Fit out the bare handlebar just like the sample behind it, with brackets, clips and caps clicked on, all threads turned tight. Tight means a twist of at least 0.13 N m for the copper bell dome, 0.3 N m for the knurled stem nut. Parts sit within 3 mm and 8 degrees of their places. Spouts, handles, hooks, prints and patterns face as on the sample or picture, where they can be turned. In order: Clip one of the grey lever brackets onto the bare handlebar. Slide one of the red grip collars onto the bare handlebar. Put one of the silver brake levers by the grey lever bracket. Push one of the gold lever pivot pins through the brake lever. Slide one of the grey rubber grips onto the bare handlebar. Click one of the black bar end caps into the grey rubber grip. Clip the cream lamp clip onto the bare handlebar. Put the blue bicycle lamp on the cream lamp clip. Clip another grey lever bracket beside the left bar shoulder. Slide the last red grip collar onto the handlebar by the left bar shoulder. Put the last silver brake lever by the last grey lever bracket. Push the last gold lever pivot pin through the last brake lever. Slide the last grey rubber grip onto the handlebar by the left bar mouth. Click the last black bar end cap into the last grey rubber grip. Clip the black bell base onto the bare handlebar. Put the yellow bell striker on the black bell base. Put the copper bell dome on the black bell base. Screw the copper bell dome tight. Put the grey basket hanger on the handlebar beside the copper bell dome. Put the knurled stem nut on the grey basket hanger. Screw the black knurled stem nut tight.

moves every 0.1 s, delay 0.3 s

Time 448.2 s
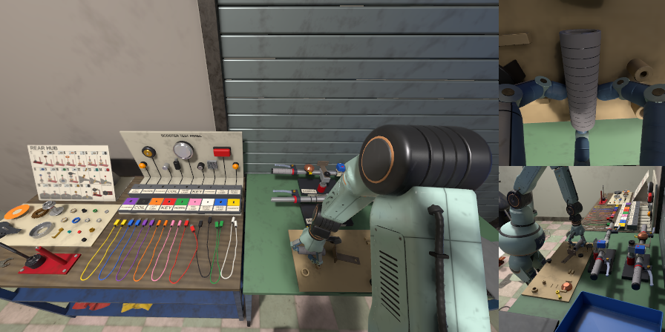C539 R557682333494600501443498418036t500474632i522513632m478513632e556538302

R500487499
R500493500t500502500i498498499
hold
hold
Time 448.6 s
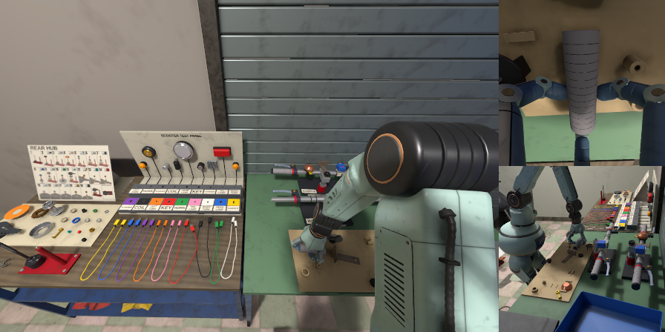C539 R557678333494600501443498418034t500475632i522513632m479512631e556535298

Rm501500500
R498491501t500502499
R495474503
R483468511500499498500
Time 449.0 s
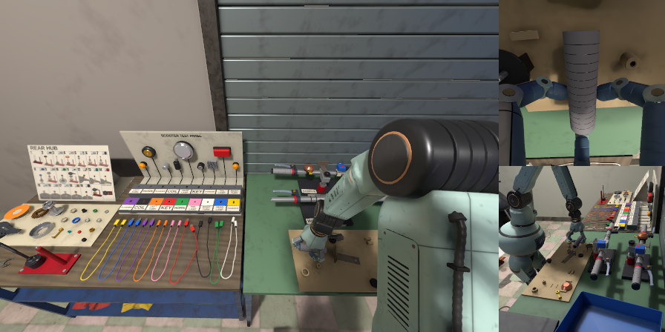C539 R557676333494600501443498418033t500475632i522513632m480512631e555534297

R465476523499498496500
R452486532499497495500
R447492534499497495500
R447494534500498495500
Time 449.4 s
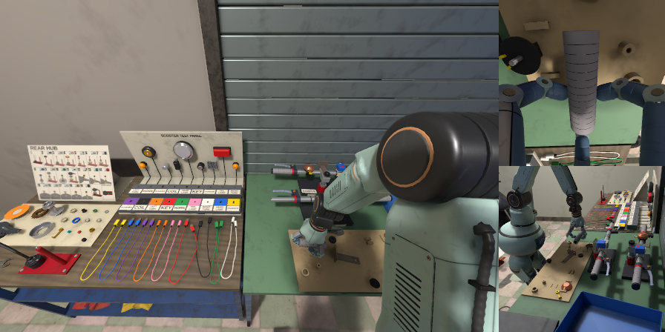C539 R553667335495600501444498417032t500475632i522513632m480512631e553529291

R448494533500498495500
R453494530500498496500
R462496525500498498500
R474497517500499499500
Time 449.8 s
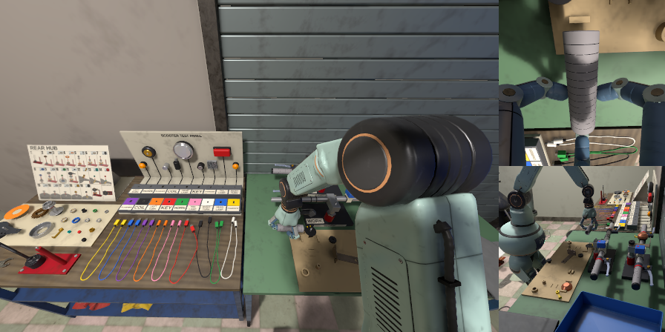C539 R535663347502600500447501415032t500475632i521513632m481512631e541532295

R489499507
hold
hold
hold
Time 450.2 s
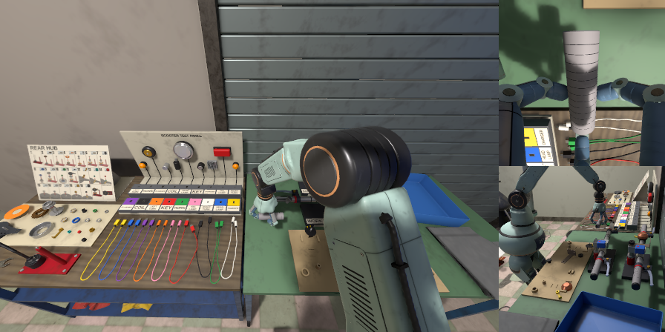C539 R515660359508600499449504414032t500475632i521513632m481512631e532539300

hold
R500500512
R499500523
R499500527
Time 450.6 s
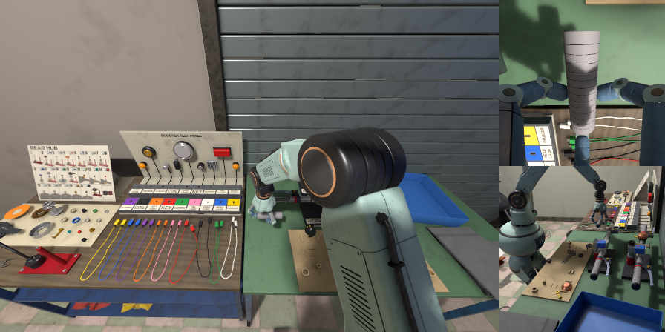C539 R515661360508600499449504414032t500475632i521513632m481512631e532539300

R499500523
R500500513
R500500505501500500500
hold
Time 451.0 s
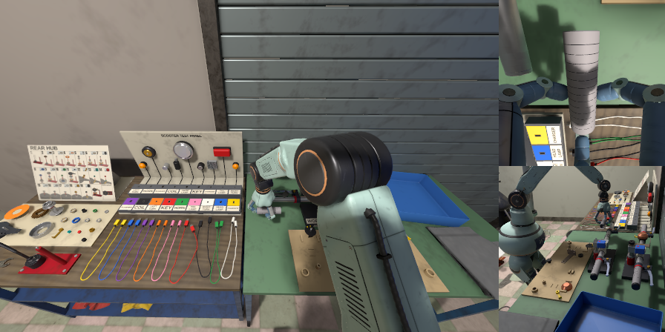C539 R514661366508600499449503414032t500475632i521513632m481512631e531543304

hold
R488499499
R476500499
R472500499
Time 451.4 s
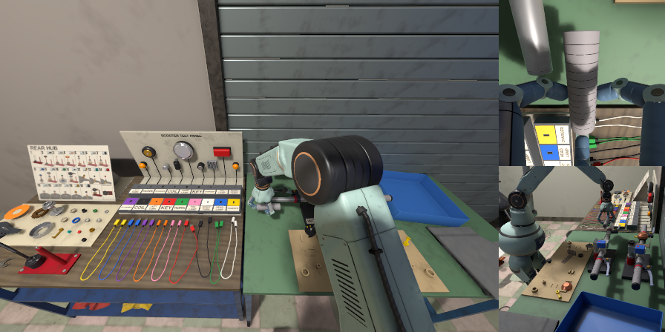C539 R514661371508600500449504414032t500475632i521513632m481512631e531545306

R476500501
R486497511500500503500
R497494520500500507500
R503493523500500508500
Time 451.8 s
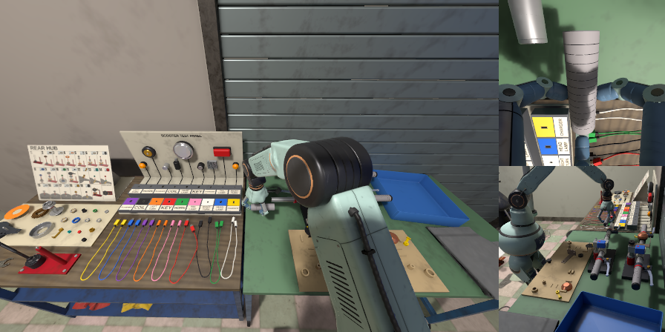C539 R507660371508600500449504414032t500475632i521513632m481512631e528546306

R504495520500500506500
R504497511500500503500
R506499504
R506500500
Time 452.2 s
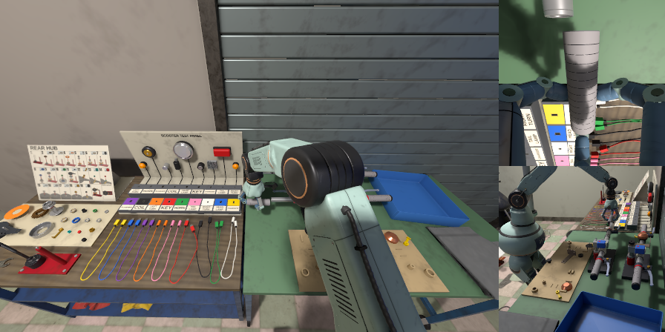C539 R503658378501600500449500414032t500475632i521513632m481512631e528550308

R506500500
R503501500
R501503500500500499500
R501506500500500494500
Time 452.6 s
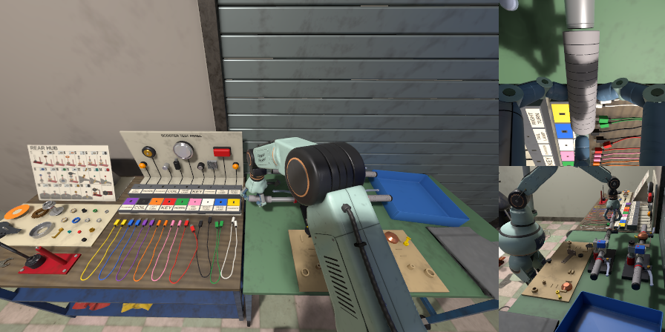C539 R505658381498600500449499414032t500475632i521513632m481512631e530551310

R501506500500500490500
R503504500500500492500t500502499i499496500m500499500
R506501500
R508500500
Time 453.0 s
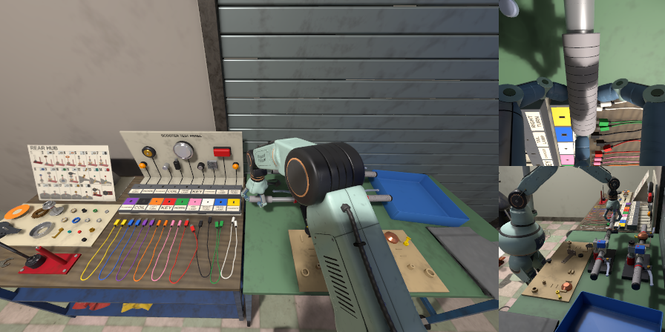C539 R506659381501600500449501414032t500476632i521514632m481512631e529552310

R509500501
R510500501t500501500i501496499m499500501
R510499500i501496499m499501501
R510499500t500500501
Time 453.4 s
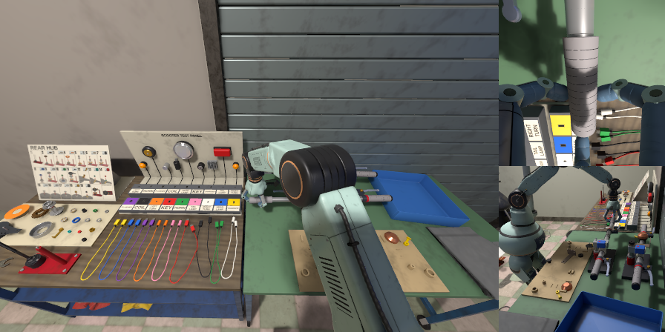C539 R508660381508600500450504414031t500476632i520514632m481512631e528553310

R510500500i501497499
R509501500i500496499
Rt500501499i500495499m504497499
Rm505496499
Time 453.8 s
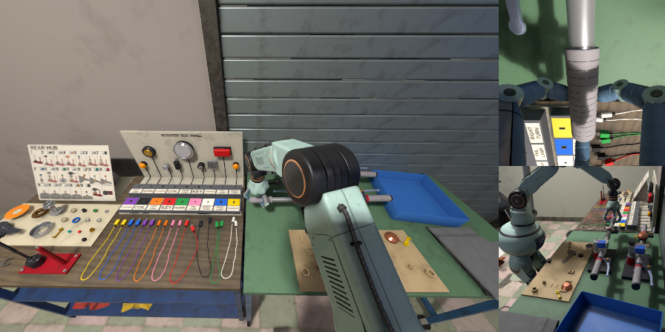C539 R510660381509600500450504414033t500476632i520515633m479514632e529552310

Rm506496499
R506501500499500501500t500501500
R507501500495500501500
R509501500491501501500
R510502500493501501500i499496499m505496500
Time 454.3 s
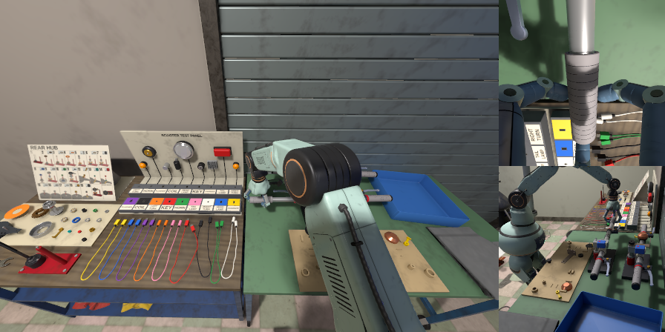C539 R511660381509600500450505414036t500476632i520515632m476516632e530552310

R511502500498500501500
R512502500506500501500
R512502500511501501500
R512502499
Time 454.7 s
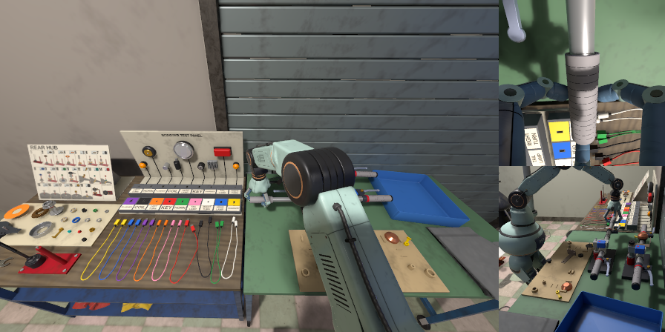C539 R512660381509599492450498414036t500476632i520515633m475516632e530555313

R512502500499500501500
R511502500
hold
hold
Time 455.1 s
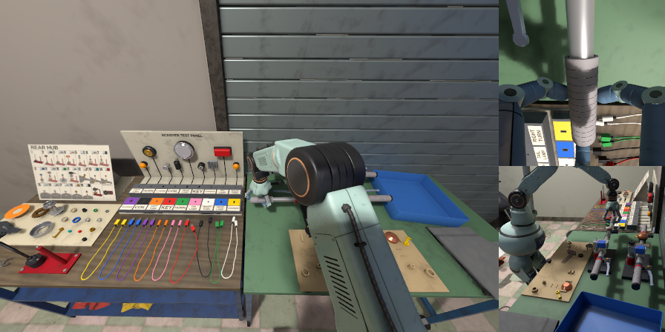C539 R513660381509600502450507414038t500476632i519515632m473518631e531551310

R511502500493500501500
R512503500486500501500
R513503500485501501500
R513502499488501501500
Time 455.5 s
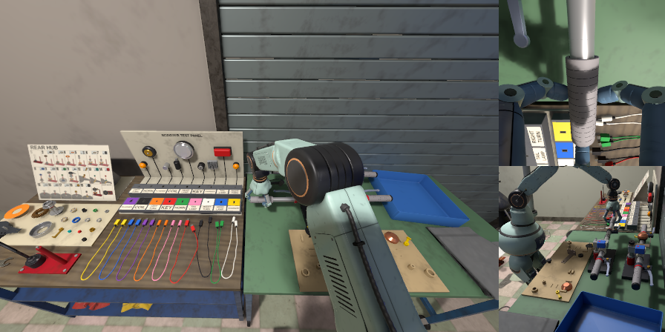C539 R513659381510600499450504414038t500476632i519515632m472517631e531551310

R513502499498500502500
R513503499507500502500
R514502499512501502500
R514502500513501502500
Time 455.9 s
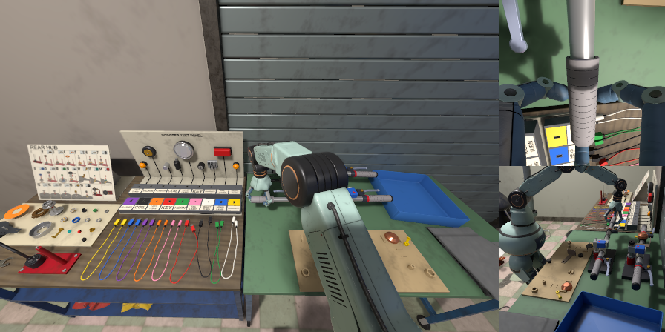C539 R514660381510598483450490414039t500476632i519516633m471517631e530560316

hold
R511503500502500502500
hold
hold
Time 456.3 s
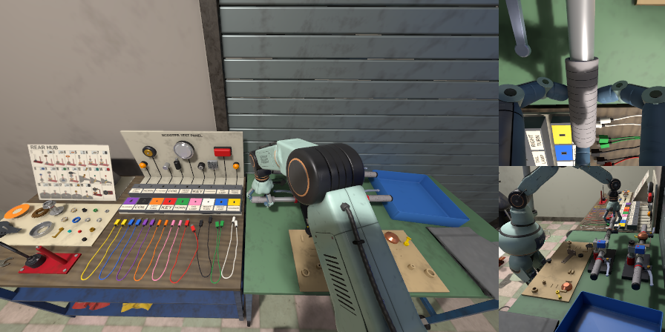C539 R515659381510600499450504414039t500476632i519515632m471518631e532552311

R512502500496501502500
R513502500492501501500
R514503500490500501500
R515503500491500502500
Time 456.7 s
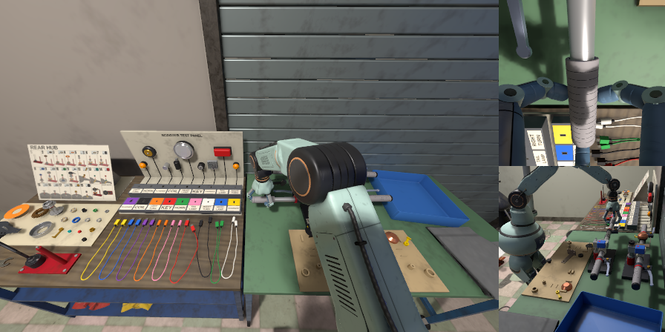C539 R516660381510600500450505414039t500476632i519515632m471518631e532551311

R515502500492501502500
R516502500494501502500
R516503500500501502500
R516503500506500502500
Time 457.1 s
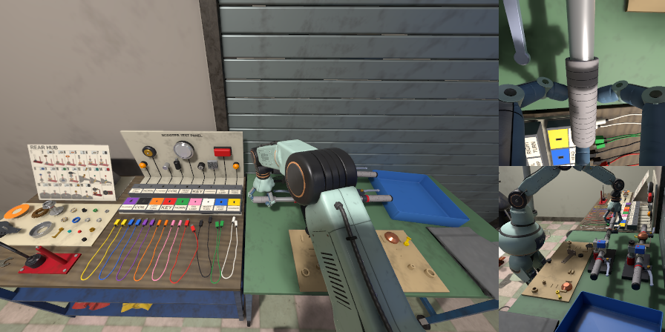C539 R517659381510599487450494414039t500476632i519515632m471518631e532557314

R516502500509500502500
R516503500509500502500
R516503500509501502500
R516503500508501502500
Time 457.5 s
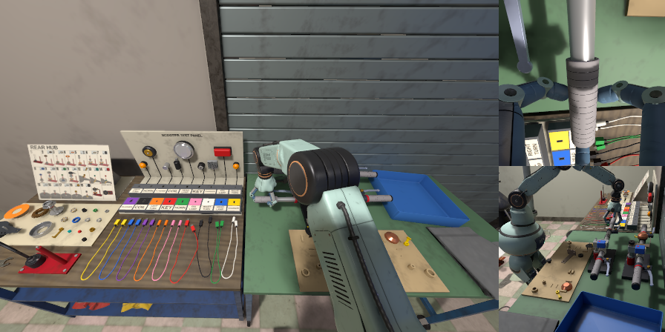C539 R519659381510599490450497414039t500476632i519516632m470518631e533556314

R516503500505500502500
R516503500
R516503500498500502500
R515503500496500502500
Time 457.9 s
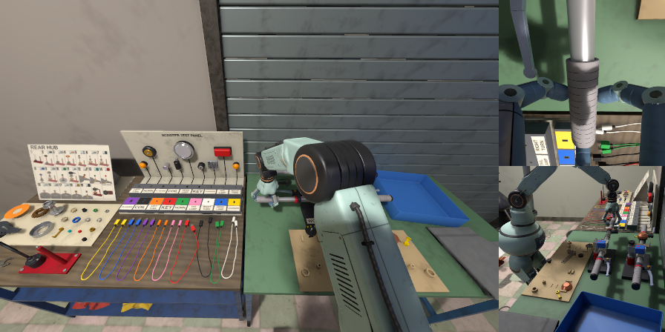C539 R521659382510600502449506414040t500476632i519516632m470519631e535550310

R514503500
hold
hold
R514503500505501502500
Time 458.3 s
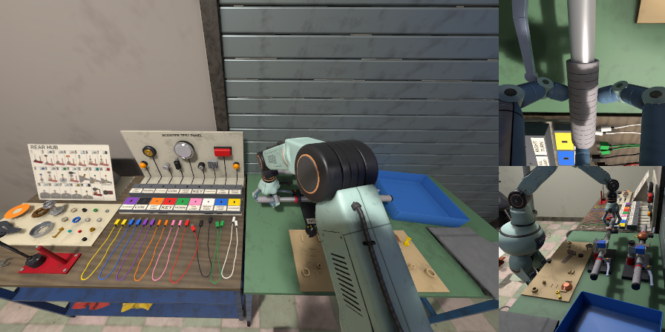C539 R522659381510600501450506414041t500476632i519516632m469519631e535549310

R515503500510501502500
R515503499513500503500
R514504500513500503500
R514504500513500502500
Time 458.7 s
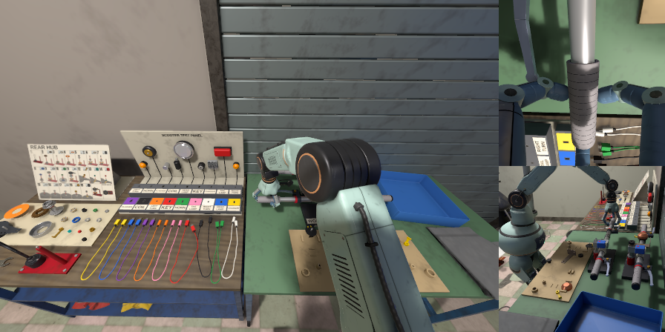C539 R523659382510599506449511414041t500476632i519516632m469520631e535548309

R515503500512500502500
R515503500511499502500
R516504501510499503500
R516504501509500503500
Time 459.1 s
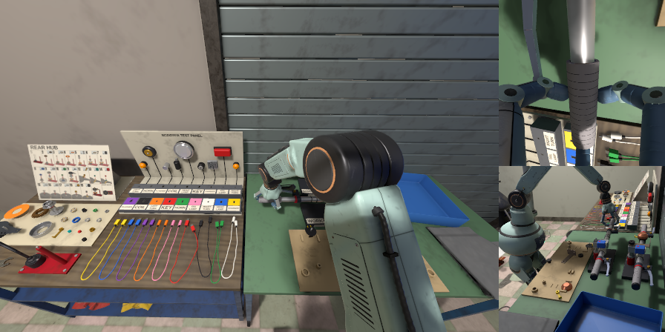C539 R524659382510596526449527418041t500476632i519516632m469520631e536542304

R516503500509500502500
R516503500509500502500
R516504499509500502500
R516504499509499502500
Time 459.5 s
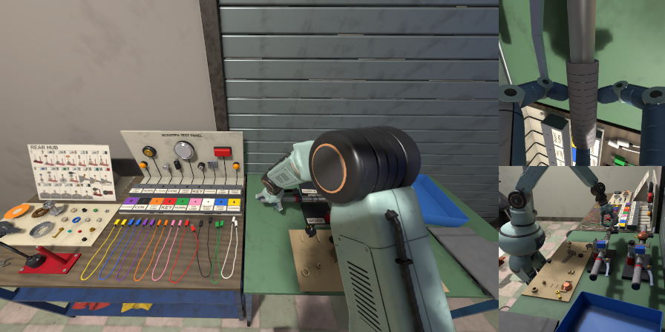C539 R526659383509592538449537422041t500476632i519516632m469520631e537539301

R515503499508499503500
R516503499508499502500
R516502500509499502500
R515502501509499502500
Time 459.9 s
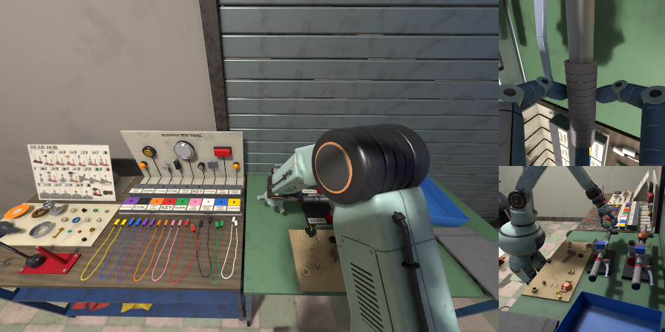C539 R528659383509586550449548428041t500475633i519514632m469519631e538537300

R514501502510499503500
R512501502510499503500
R510501502510499503500
R509501502507499503500
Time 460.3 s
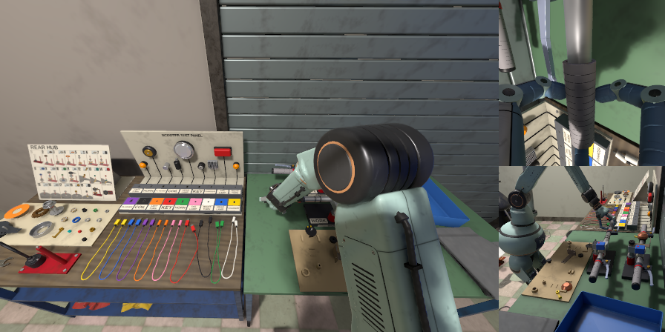C539 R530659383509579560450556434041t500474633i519513632m468518630e538537299

R508501502504499502500
hold
hold
hold
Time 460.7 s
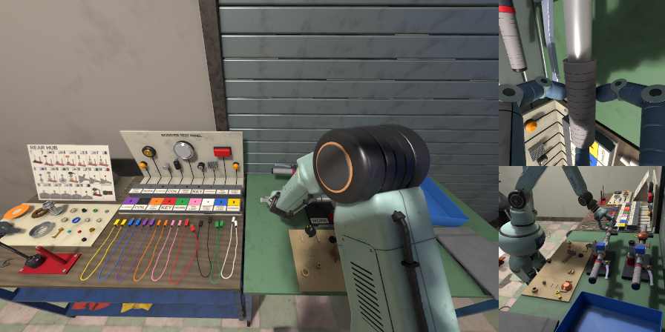C539 R531659383508571570449563441041t500474633i520513632m470519631e538537300

hold
hold
hold
hold
hold
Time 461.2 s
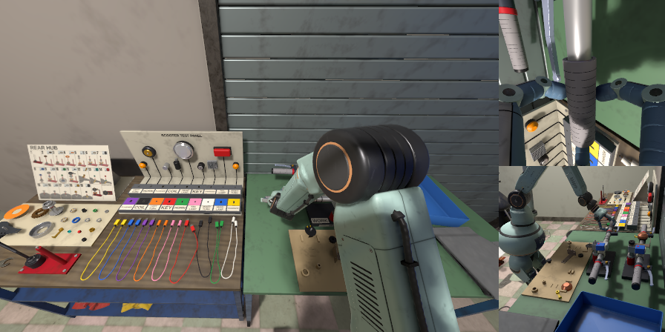C539 R531659383508571570448563442040t500474633i521512632m471518631e538538300

hold
R501502501t500502499i498500500m506496501
R498502500t500501500i499500500m501499501
R495501500t500498500i501501500m498502503
R493501500
R491501500m496503503
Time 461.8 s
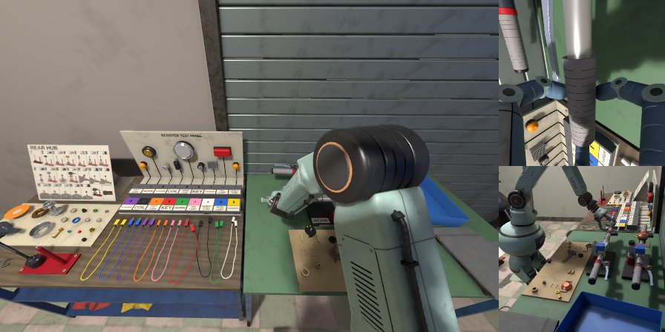C539 R531659383507571570448563442039t500474634i521512632m473517631e538538300

R490501500
R488501500
R484501499m496503503
R477501499m496504503
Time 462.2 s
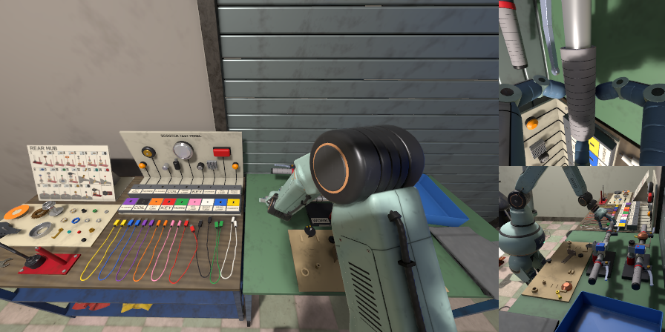C539 R528659383507571570448563442040t500472634i522513632m474516632e536538300

R472501499500500499500m498502501
R473500499499499492500m503498498
R475499499499498484500m505497497
R480500499497498476500t500499500i502501500
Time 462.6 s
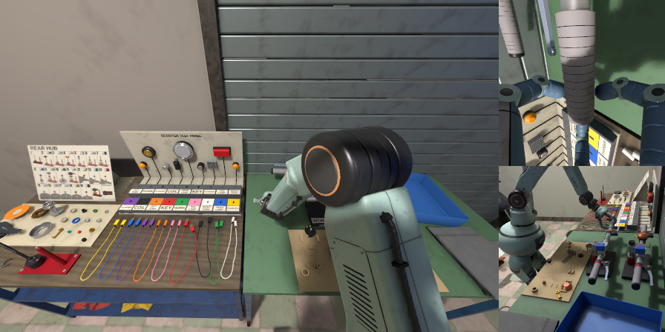C539 R521659383506571571448563442044t500471634i522513632m470518635e532539300

R485501500495498470500t500499499m503498499
R489501500492498467500i502502500
R491501499490499467500
R493500499488500468500
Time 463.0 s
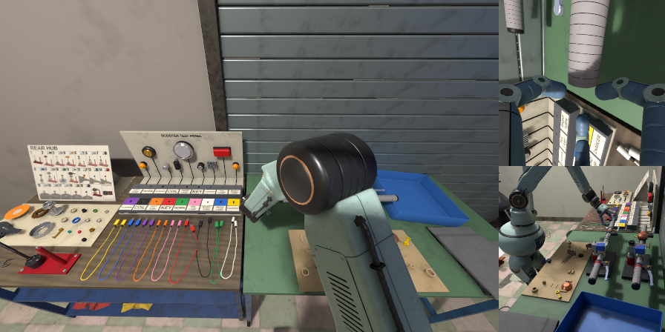C539 R511659383520569569464571439041t500471634i523513632m473517632e522542300

R496499499486500468500m500499501
R500499499484500469500
R503500499483501470500
R505500499481503471500
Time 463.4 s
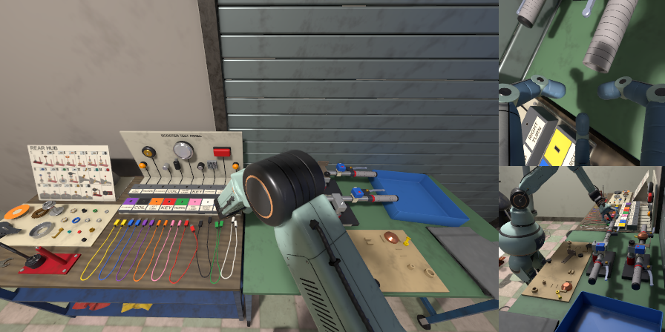C539 R508659382551561560500570429042t500471633i525515632m475516632e510553302

R506499500480504473500
R506499501479505474500
R506500501478506475500
R507501501477507476500
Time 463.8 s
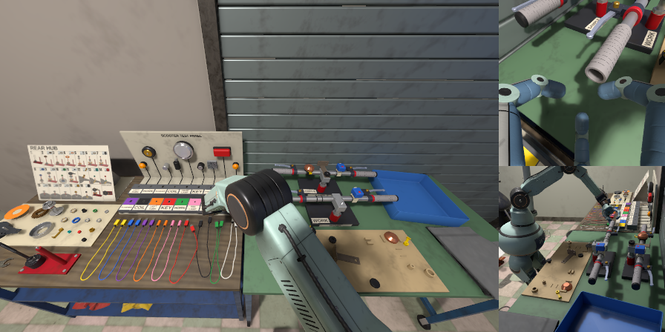C539 R509659381576547545525543413042t500471633i525515632m475515633e501568307

R508500502476508477500
R510501503475510479500
R511501503477510482500
R508501501486506489500
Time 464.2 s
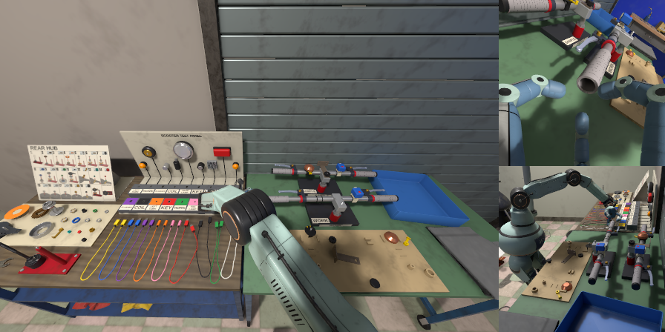C539 R512658381593527524525502403042t500471633i525515632m475515633e497589311

R503500500495502495500
hold
hold
R508501501500501500500
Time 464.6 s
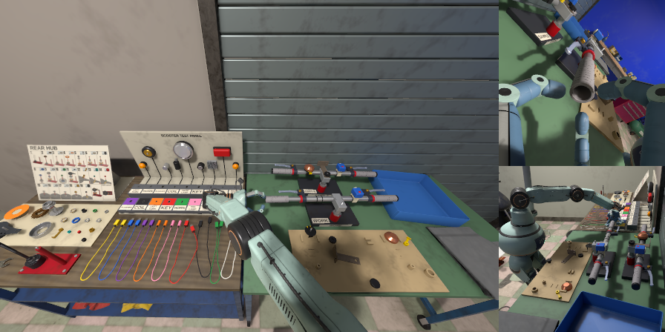C539 R516658380600508506508467406042t500471633i525515632m475515633e498613313

R516501501500502500500
R519500501500503500500
R516500501500503500500
R510500500
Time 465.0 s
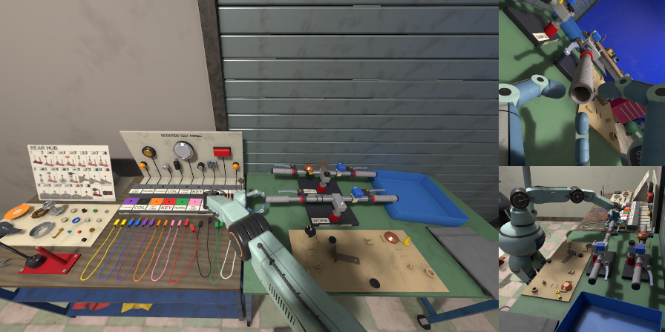C539 R516658381600507506507466406042t500471633i525515632m475515633e499614314

hold
R500500500
hold
hold
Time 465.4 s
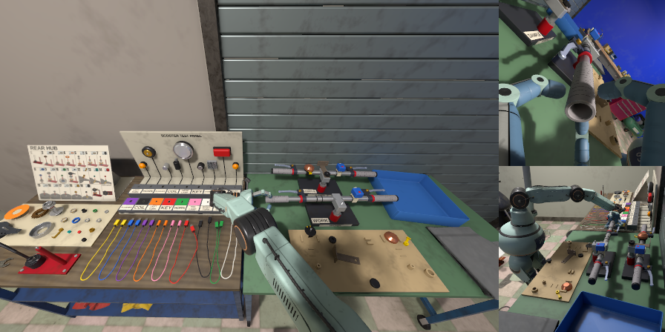C539 R524658381600506501503466406042t500471633i525515632m475515633e502611316

Rt500506500i496497501m505497500
Ri492495501
Ri496497500
Rt500503500i495497500m505497500
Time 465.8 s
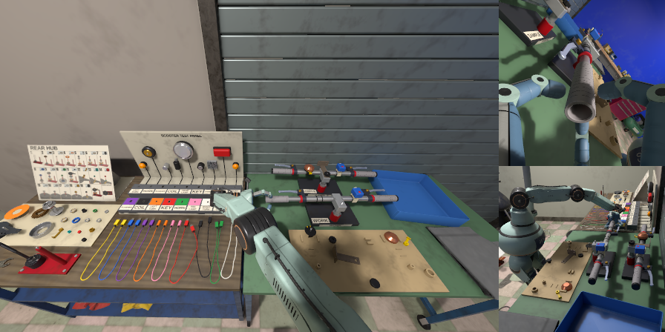C539 R524658381600506501504466406042t500471633i525515632m475515633e502611316

Rt500498500i499499499m501499499
Rt500503498i492496496m507496496
Rt500507495i488493492m510494493
Ri488493492m510494493
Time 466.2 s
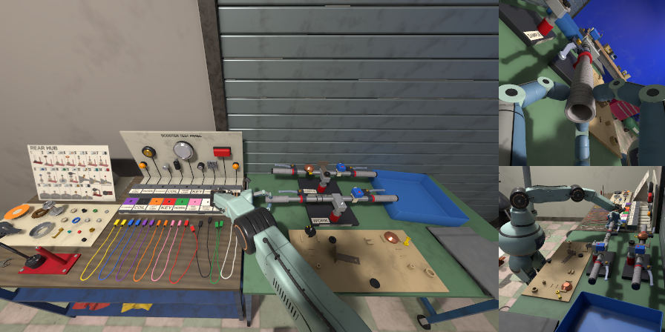C539 R524658381600506501504466406029t500476633i519511633m481511633e502611316

Rt500507496i488493492m510494493
Rt500508496i486492491m512493492
Rt500510494i484491488m514493490
Rt500511494i482490487m516492489
Rt500512493i481489485m517491487
hold
Rm516491488
R500500500504500500500i481489486
R502500500521501501500
